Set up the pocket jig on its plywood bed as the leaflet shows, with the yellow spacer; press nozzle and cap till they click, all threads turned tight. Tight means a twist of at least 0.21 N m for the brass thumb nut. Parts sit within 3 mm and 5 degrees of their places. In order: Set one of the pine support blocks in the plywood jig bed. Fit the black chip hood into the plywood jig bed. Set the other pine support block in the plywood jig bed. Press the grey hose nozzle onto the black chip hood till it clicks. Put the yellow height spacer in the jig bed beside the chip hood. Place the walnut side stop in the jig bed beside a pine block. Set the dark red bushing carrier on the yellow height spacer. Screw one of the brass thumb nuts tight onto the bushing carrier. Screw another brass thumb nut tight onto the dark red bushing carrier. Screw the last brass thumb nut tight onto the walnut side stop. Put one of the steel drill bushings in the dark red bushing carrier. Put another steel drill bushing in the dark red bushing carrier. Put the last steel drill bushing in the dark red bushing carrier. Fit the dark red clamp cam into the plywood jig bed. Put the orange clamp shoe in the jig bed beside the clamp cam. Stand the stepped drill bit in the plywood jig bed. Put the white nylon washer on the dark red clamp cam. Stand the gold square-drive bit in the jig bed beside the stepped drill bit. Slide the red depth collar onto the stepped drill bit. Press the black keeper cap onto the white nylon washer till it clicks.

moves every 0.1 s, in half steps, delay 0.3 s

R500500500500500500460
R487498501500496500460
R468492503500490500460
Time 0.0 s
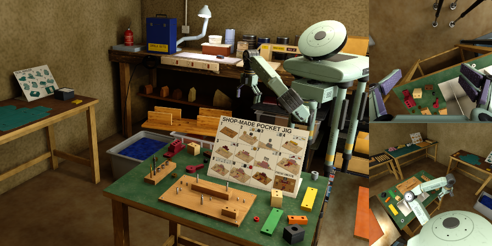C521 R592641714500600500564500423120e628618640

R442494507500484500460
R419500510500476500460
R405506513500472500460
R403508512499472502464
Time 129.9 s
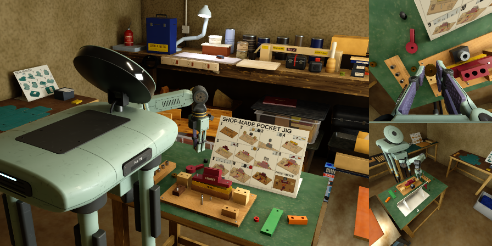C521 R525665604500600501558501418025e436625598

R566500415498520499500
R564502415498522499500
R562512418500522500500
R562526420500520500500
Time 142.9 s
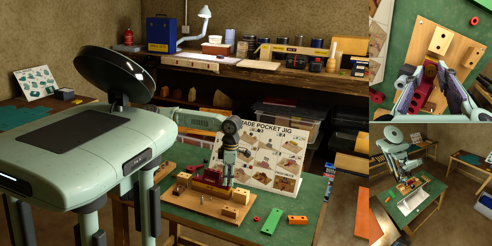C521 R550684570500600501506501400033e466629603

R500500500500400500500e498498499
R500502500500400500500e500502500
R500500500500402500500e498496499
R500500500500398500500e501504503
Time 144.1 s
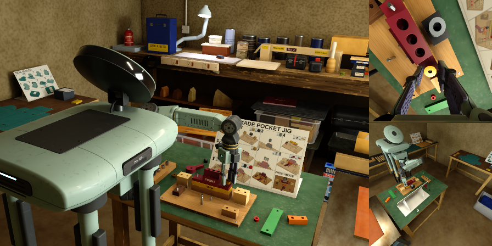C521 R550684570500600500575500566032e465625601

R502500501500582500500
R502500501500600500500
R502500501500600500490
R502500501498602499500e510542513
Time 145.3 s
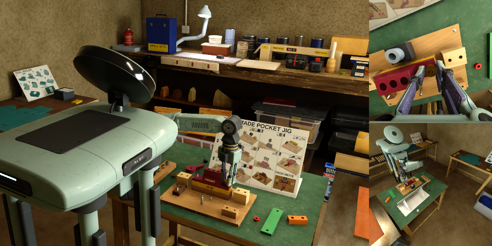C521 R550684570500600500547500411025e468638606

R500498500500600500500e498496499
R500498500500600500500
R500498500500602500500e500500500
R498498499500600500500e497488497
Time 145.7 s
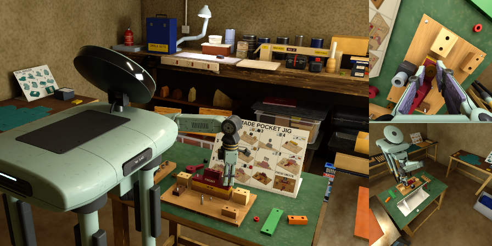C521 R550684570500600500474500403025e468638605

R498498499500594500510
R498498499499558502508
R500498500500512500500
R500500500500458500500
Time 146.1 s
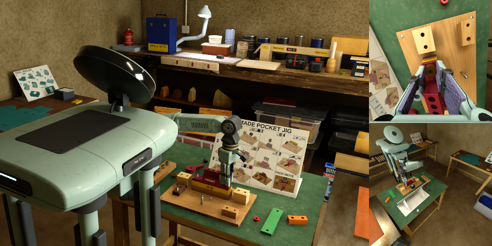C521 R550684570500600500422500438026e468638606

R500502500500420500500
R500500500500404500500
R499500502500398500500
R500500500500398500500
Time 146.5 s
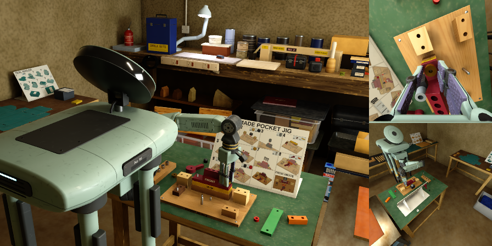C521 R550684570500600500444500417033e467636605

R500500500500400500500
R500498500500400500500e499492497
R500500500500400500500e499502502
R500502500500400500500e499504502
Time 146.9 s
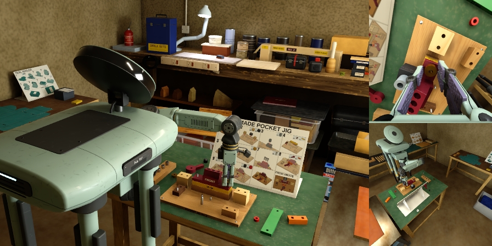C521 R550684570500600500507500400033e466628602

R500500500500400500500e498498499
R500500500500398500500e498496499
R500500500500398500500e499502502
R500500500500398500500e499504502
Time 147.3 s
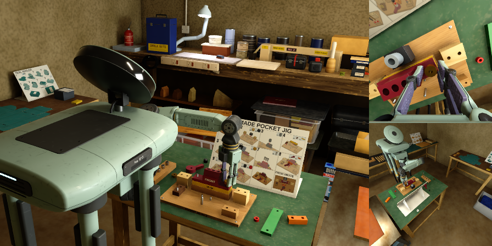C521 R550684570500600500579500439033e466628603

R500500500500400500500e501510503
R500500500500398500500
R500500500500400500500e496482494
R500498500500402500500e500498500
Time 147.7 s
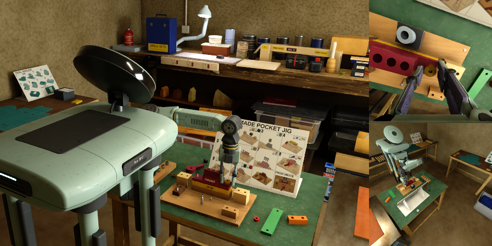C521 R550684570500600500600500510033e466629603

R500500500500406500485e498498499
R500500500500442500500
hold
hold
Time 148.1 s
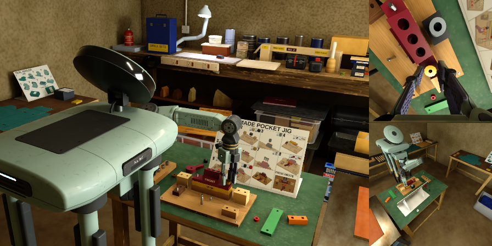C521 R550684570500600500575500566032e465627602

hold
R502498501500544500500
R502498501500584500500
R502498501500598500490
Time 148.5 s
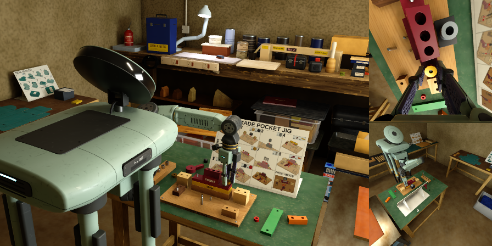C521 R549684570499600500571500570026e465626602

R502498501500602500500e509542515
R502498501500604500500
R502498501498602499500
R503498499498600499500
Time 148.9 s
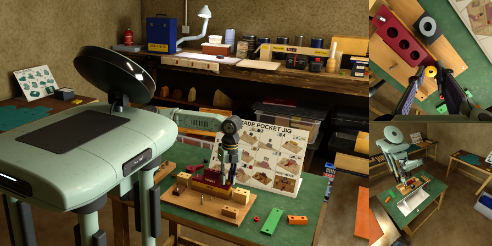C521 R549684570499600500599500514025e467633604

R501498498500602500500e502504501
R501498498500602500500
R501498498500602500500e498496499
R500498500500600500500e496492498
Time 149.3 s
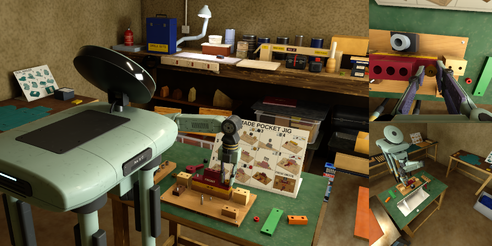C521 R549684570500600500576501435025e468638606

R500498500500600500500
R500498500500598500500e498496499
R500498500500602500500
R500498500500600500500e502504501
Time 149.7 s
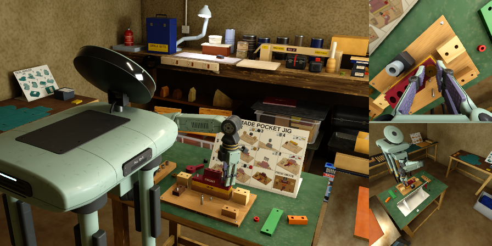C521 R550684570500600500512500401025e468639606

R498498499500602500500e496492498
R498498499500602500500
R498498499499592502510e502504501
R498498499500556500508
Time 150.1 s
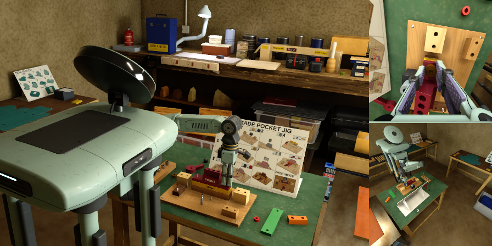C521 R550684570500600500440500420025e468638605

R498498499500510500500
R499498502499460502500
R499498502500420500500
R500500500500402500500
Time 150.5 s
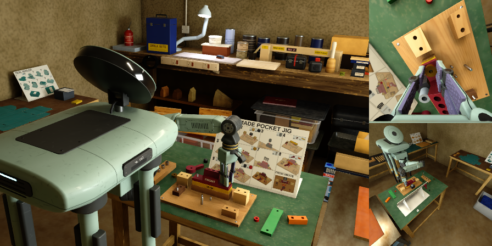C521 R550684570500600500420500439027e468639606

R498500499500400500500
R500500500500400500500
R500500500500398500500e497476492
R500498500500400500500e499492497
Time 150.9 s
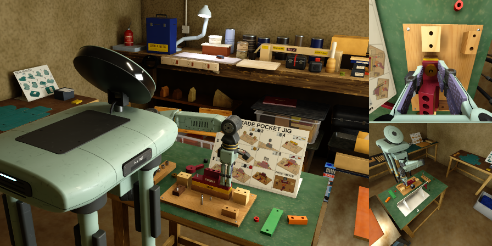C521 R549684570500600500480500402033e466632604

R500500500500398500500e499494497
R500500500500398500500e500500500
R500500500500400500500e498494499
R500500500500400500500e501506503
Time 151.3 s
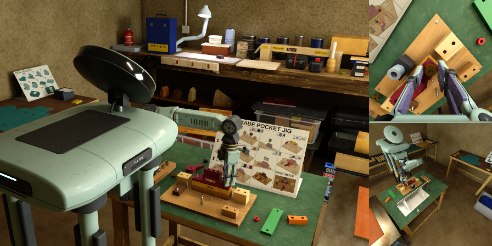C521 R550684570500600500544500410033e466628602

R500500500500400500500e500500500
R500500500500398500500e500502500
R500500500500400500500e500500500
R500500500500400500500e501508503
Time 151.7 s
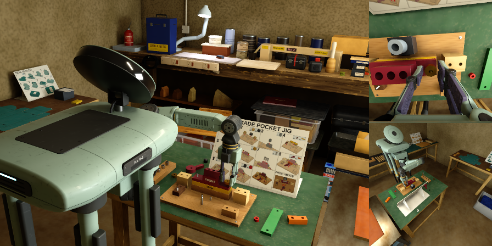C521 R550684570500600500596500473033e466628603

R500500500500402500500e501506503
R500500500500402500500
R500500500500408500485
R500500500500444500500
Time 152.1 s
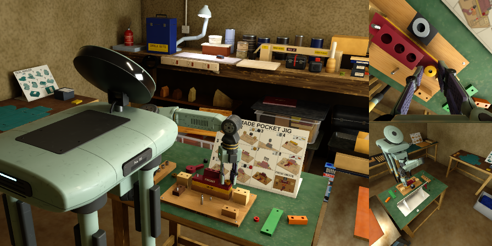C521 R550684570500600500593500538033e466629603

R500500500500486500500
R502500501500540500500e505522509
R502500501500580500500
R501500503500598500500
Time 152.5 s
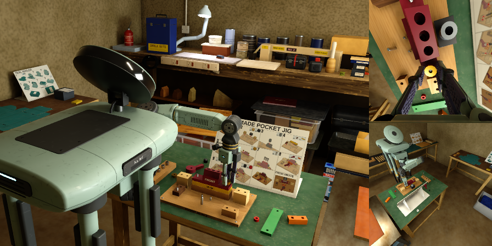C521 R549684570500600500569500572027e465624601

R501500503501602498490
R502500501501604498500
R502500501500602500500e512542512
R502500501500602500500
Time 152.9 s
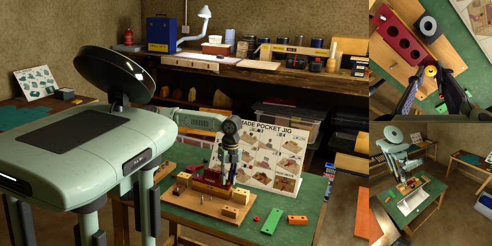C521 R549684570499600500600501506025e466632604

R502500501500602500500e501510503
R502500501500602500500e498496499
R502500501500602500500
R502500501500600500500e497500501
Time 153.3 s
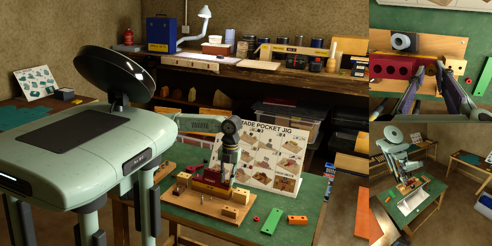C521 R549684570500600500583501444025e468638605

R502500501500602500500
R502498501500602500500e498496499
R502498501500600500500e499490497
R500498500500600500500
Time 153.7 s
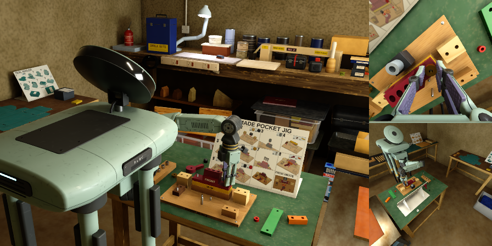C521 R549684570500600501521501402025e468638606

R500498500500600500500e498496499
R501498498500600500500e501494498
R500498500499592502510
R500498500499556502508
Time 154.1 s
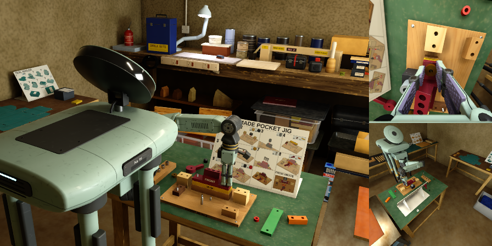C521 R550684570500600500441501419025e468638605

R500498500500512500500
R501500498500458500500
R500500500500420500500
R500500500500404500500
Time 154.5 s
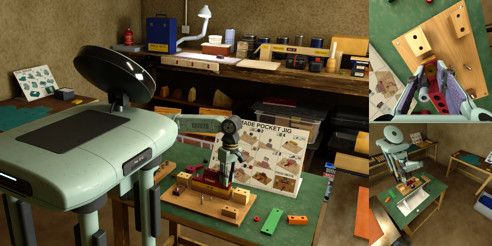C521 R550684570500600500421500438033e468639606

R498500499500400500500
R500500500500400500500
R500500500500400500500
R500500500500398500500e493484495
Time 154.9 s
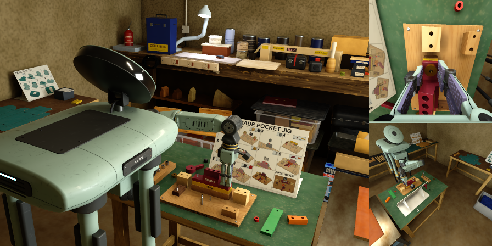C521 R550684570500600500472500404033e467632604

R500500500500398500500e500500500
R499500502500400500500e500510504
R500500500500400500500e499504502
R500500500500400500500e498496499
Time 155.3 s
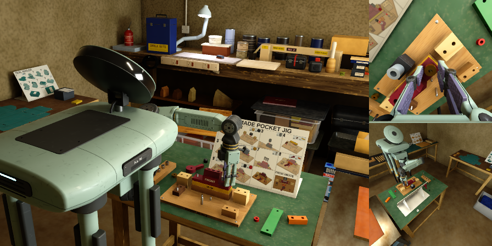C521 R550684570500600500553500415033e466628603

R500500500500398500500e500502500
R500500500500400500500e499494497
R500500500500398500500e502504501
R500500500500400500500e500498500
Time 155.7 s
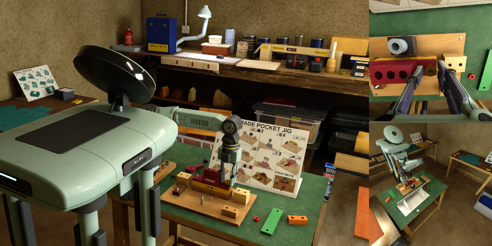C521 R550684570500600500593500465033e466629603

R500502500500400500500
R500500500500400500500e496486494
R500498500500408500485e500502500
R500500500500444500500
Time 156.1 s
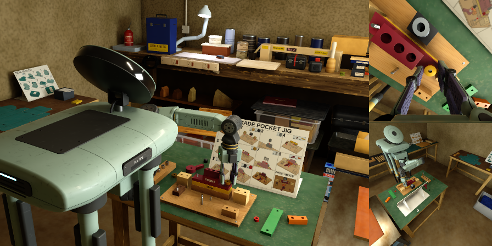C521 R550684570500600500592500538033e465626602

hold
hold
R500500500500502500500
hold
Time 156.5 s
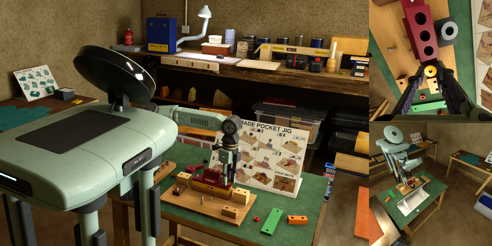C521 R549684570500600500567500574026e465626602

R500500500500502500490
hold
R500500500500508500500
R500500500500542500500
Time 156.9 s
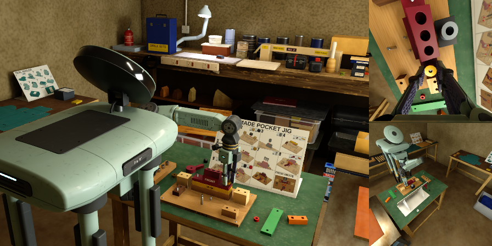C521 R549684570500600500568500574025e465626602

R500500500500578500500e508534512
R500500500500596500500
R500500500500602500500
R500500500500600500500
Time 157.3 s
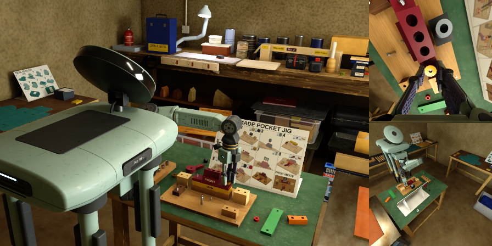C521 R549684570500600500586500551025e466630603

R500500500500600500500e511538509
R500500500500602500500e504522506
R500498500500600500500e500500500
R500498500500600500500
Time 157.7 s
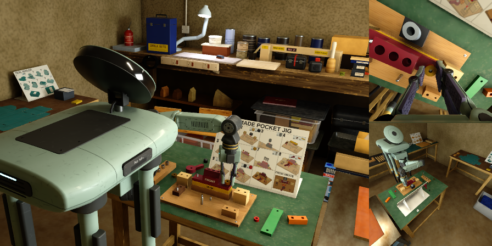C521 R550684570500600500595500469025e468638605

R500498500500600500500e498494499
R500498500500602500500
R500498500500600500500e502504501
R500498500500598500500e499492497
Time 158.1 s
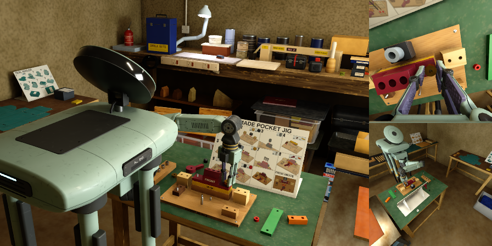C521 R550684570500600500548500412025e468638605

R500498500500600500500
R500498500500600500500e500500500
R500498500500602500500e499490497
R500498500500602500500
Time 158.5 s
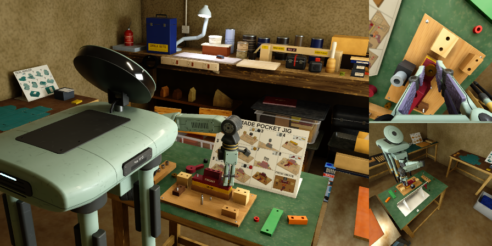C521 R550684570500600500486500401025e468639606

R500498500500594500510e498496499
R500498500500556500508e495482496
R500498500500512500500
R499498502500460500500
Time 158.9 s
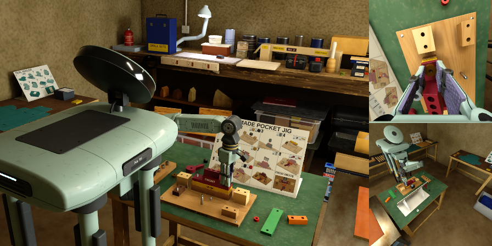C521 R550684570500600500420500440025e468638606

R499498502500420500500
R500498500500402500500
R500498500500400500500
R500500500500400500500e497480492
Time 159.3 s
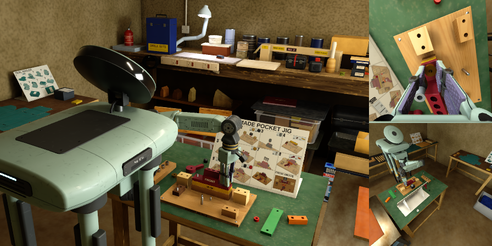C521 R549684570500600500446500416027e466633604

R500500500500400500500e499494497
R500500500500398500500e499494497
R500500500500398500500e502502501
R500500500500398500500e501504503
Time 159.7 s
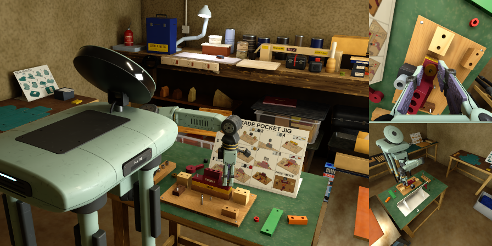C521 R550684570500600500518500402033e465628603

R500500500500402500500e501506503
R500500500500400500500e498496499
R500500500500400500500e501506503
R500500500500398500500e500500500
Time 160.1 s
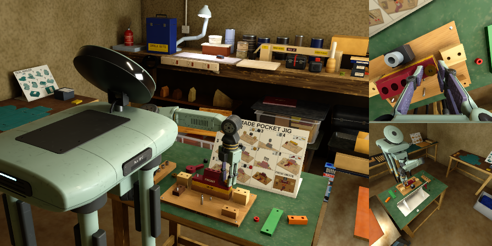C521 R550684570500600500575500434033e466629603

R500502500500402500500e500500500
R500500500500402500500e500500500
R500500500500400500500
R500500500500398500500
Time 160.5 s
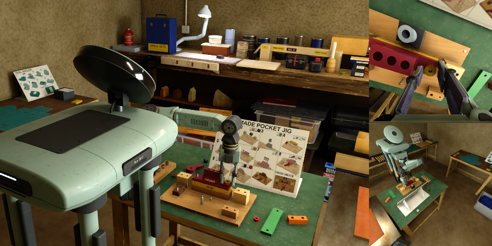C521 R550684570500600500599500511033e466629603

R500498500500404500485e493466486
R500498500500444500500
R499500502500490500500
R500500500500540500500
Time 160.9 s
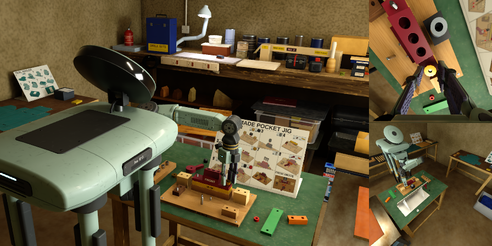C521 R550683570500600500569500573031e465623601

R499500502500580500500
R499500502500600500500
R501500503500602500500
R501500503500602500490e509544515
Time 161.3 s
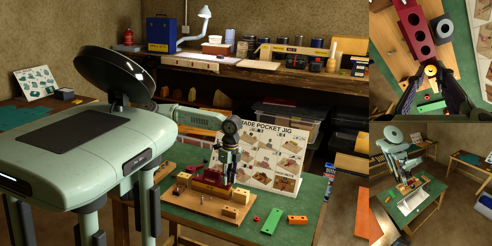C521 R550684570500600500586500551026e465626602

R501500503500600500500
R501500503500600500500
R502500501500600500500
R502500501500602500500e501508503
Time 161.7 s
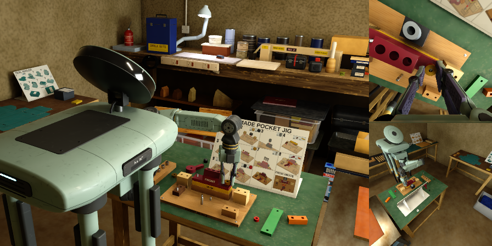C521 R549684570500600500595500470025e467634604

R502500501500600500500
R502500501500600500500e501506503
R502500501500602500500e498494499
R502500501500600500500
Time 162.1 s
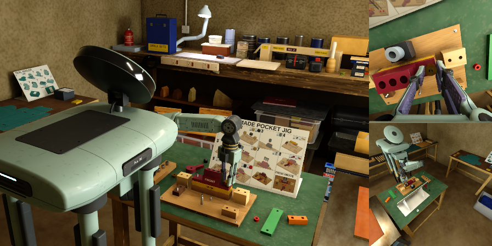C521 R549684570500600500549500413025e468638605

R502500501500600500500e498498499
R502500501500600500500e499490497
R502500501500602500500
R500500500500600500500e500498500
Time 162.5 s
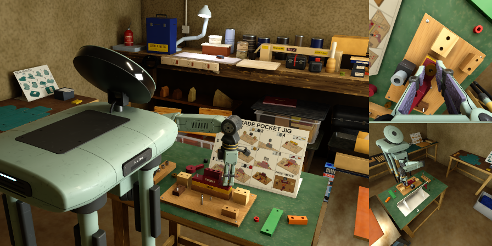C521 R549684570500600500477500403025e468638605

R501500498500594500510e498494499
R501500498500558500508
R500500500500512500500
R500500500500460500500
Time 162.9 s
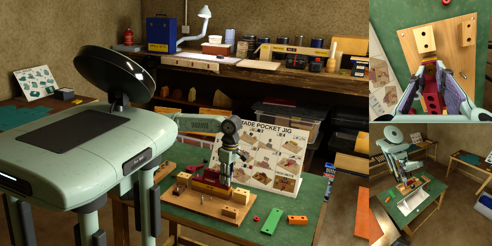C521 R550684570500600500420500440027e468637605

R500500500500420500500
R500498500500402500500
R500498500500400500500
R500500500500400500500
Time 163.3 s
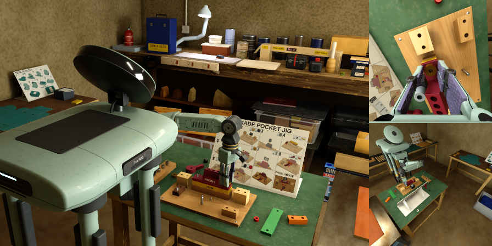C521 R550684570500600500448500415033e467635605

R500500500500402500500e497492497
R500500500500402500500e497500501
R500502500500400500500e499504502
R500500500500398500500e497500501
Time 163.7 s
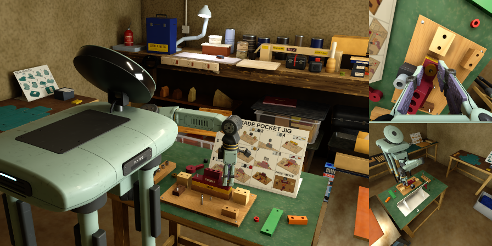C521 R550683570500600500510500401033e466629603

R500500500500398500500e496496498
R500500500500402500500e499504502
R500500500500400500500
R500500500500398500500e499504502
